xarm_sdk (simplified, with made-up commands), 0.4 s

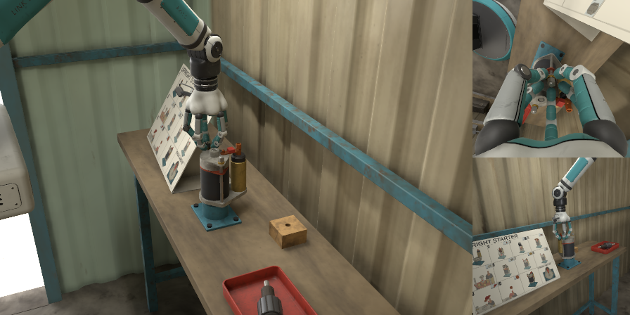R 627 251 202, 0 -1 -100, 84 -54 0, 27, tips 0 -22 147, 20 -7 147, 13 18 147, -12 17 146, -20 -7 147. Camera 132 -825 757, 42 78 -45, 88 -47 0
arm.set_servo_cartesian([626.8, 251.1, 202.2, 179.9, 0.4, 57.2])
arm.set_gripper_position(145)
arm.move_thumb(0.0, -21.5, 146.7)
arm.move_index(20.2, -6.7, 146.8)
arm.move_middle(12.7, 17.6, 146.7)
arm.move_ring(-12.4, 17.2, 146.3)
arm.move_little(-20.4, -6.8, 146.7)

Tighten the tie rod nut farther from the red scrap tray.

arm.set_servo_cartesian([626.9, 251.4, 201.9, 180.2, 0.0, 104.6])
arm.set_gripper_position(120)
arm.move_thumb(0.0, -17.5, 146.7)
arm.move_index(16.2, -5.7, 146.8)
arm.move_middle(10.7, 14.6, 146.7)
arm.move_ring(-10.4, 14.3, 146.3)
arm.move_little(-16.4, -5.8, 146.7)
